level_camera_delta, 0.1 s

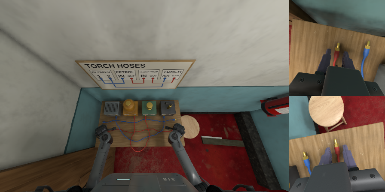R 305 929 29, 29 96 -1, 1 -1 -100, 32. L -364 927 19, -29 96 -1, -2 0 100, 32. Base. Head 0 69. Camera 1757, 0 93 36, 100 0 0

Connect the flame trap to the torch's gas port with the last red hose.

R500510500501500500500 L500511500500500500500 B500500500
